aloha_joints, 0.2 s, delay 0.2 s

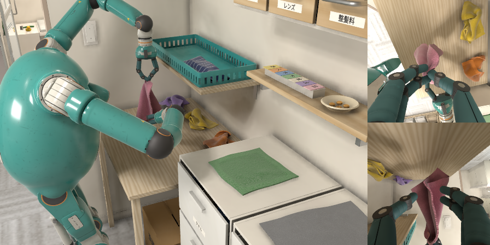R joints 56 51 -62 107 111 -34 -142, 403 27 160, 0 89 -46, -100 0 0, 44, tips 0 -31 145, 12 30 147, -12 30 147. L joints 131 60 -110 110 -58 71 43, 402 135 313, 0 0 -100, 94 -34 0, 0, tips 0 7 143, 12 -9 146, -12 -1 143. Torso joints 485. Base. Camera -68 -1414 868, 34 83 -43, 92 -39 -3
[2.287, 1.047, -1.927, 1.922, -1.012, 1.231, 0.743, 0.00, 0.000, 0.007, 0.143, 0.012, -0.009, 0.146, -0.012, -0.001, 0.143, 0.977, 0.892, -1.077, 1.864, 1.936, -0.593, -2.481, 0.35, 0.000, -0.031, 0.145, 0.012, 0.030, 0.147, -0.012, 0.030, 0.147, 0.485, 0.000, 0.000, 0.000]

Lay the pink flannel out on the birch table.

[2.289, 1.049, -1.926, 1.922, -1.012, 1.231, 0.744, 0.00, 0.000, -0.004, 0.138, 0.012, 0.003, 0.142, -0.012, 0.002, 0.142, 0.925, 0.810, -1.043, 1.804, 1.974, -0.576, -2.576, 0.31, 0.000, -0.030, 0.145, 0.012, 0.029, 0.147, -0.012, 0.029, 0.147, 0.484, 0.000, 0.000, 0.000]
